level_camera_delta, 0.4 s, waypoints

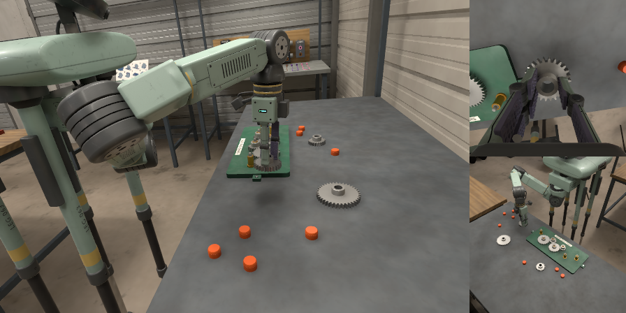R 48 283 623, -7 100 -1, -34 -4 -94, 28. Base. Camera 387, -5 41 91, 99 11 0

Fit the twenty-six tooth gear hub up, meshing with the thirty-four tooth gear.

R468501613501501503490 B500500500
